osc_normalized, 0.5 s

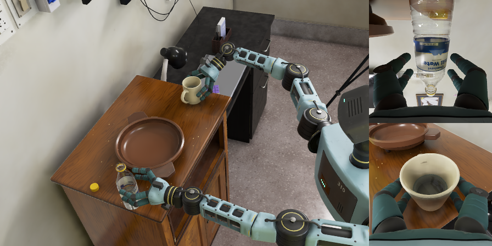R 393 -670 995, 83 31 -47, 34 -94 -1, 87, tips 19 -52 131, 19 51 132, -19 50 132, -19 -50 132. L 730 -217 1060, 80 -60 -3, 60 80 0, 74, tips 19 45 131, 19 -45 131, -19 -45 131, -19 45 131. Camera 650 611 2122, -11 -70 -71, -96 25 -10

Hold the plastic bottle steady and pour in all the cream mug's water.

[0.007, 0.004, -0.001, 0.000, 0.000, 0.000, -0.57, 0.000, 0.016, 0.000, 0.000, -0.023, 0.001, 0.000, -0.013, 0.000, 0.000, 0.013, 0.000, 0.004, 0.001, 0.001, 0.000, 0.000, 0.000, -0.31, 0.000, -0.013, 0.000, 0.000, 0.013, 0.003, 0.000, 0.013, 0.003, 0.000, -0.013, 0.003]
